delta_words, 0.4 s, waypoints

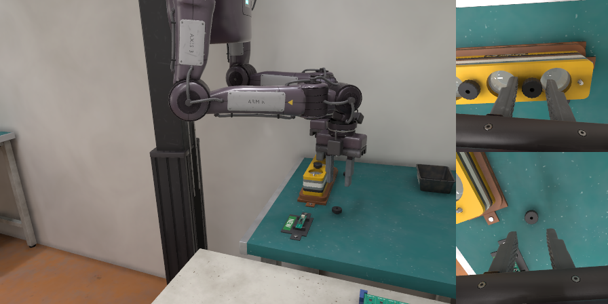R 265 350 807, 0 100 0, 78 0 -63, 36. L 279 356 1024, 0 100 0, 53 0 85, 36. Base. Camera 446, -2 31 95, 100 5 0

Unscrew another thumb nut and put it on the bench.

R right 0 L right 0 cw 28 close 21 B500500500
